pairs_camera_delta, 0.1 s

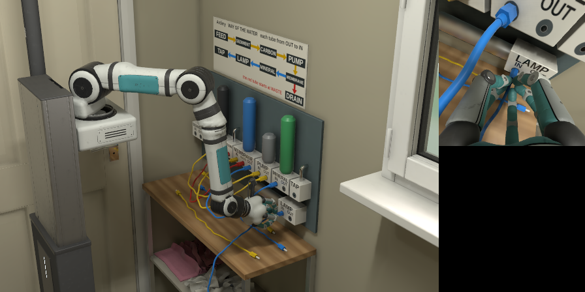R 186 241 2162, 68 20 71, 34 77 -54, 13, tips 0 -13 144, 13 -2 144, 6 13 146, -9 14 146, -15 -7 146. Base. Camera 1956, -1 -93 -38

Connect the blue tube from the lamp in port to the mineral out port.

position x=-19 y=-2 z=-15 rotation rx=-4.0 ry=-6.5 rz=-5.3 grip=+20 thumb thumb_x=+0 thumb_y=-12 thumb_z=+2 index index_x=+11 index_y=-5 index_z=+2 middle middle_x=+9 middle_y=+9 middle_z=+0 ring ring_x=-7 ring_y=+9 ring_z=+0 little little_x=-10 little_y=-2 little_z=+1
